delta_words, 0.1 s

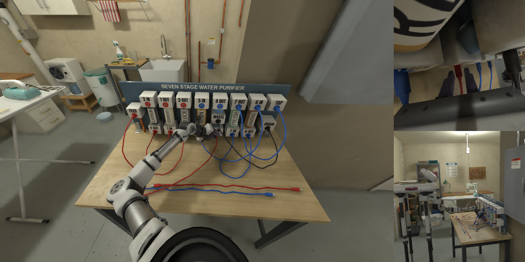R 116 539 589, 71 58 39, 64 -77 -3, 23. Base. Camera 595, 0 65 76, 100 0 0

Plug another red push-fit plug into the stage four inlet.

R left 1 up 1 near 1 open 5 B500500500
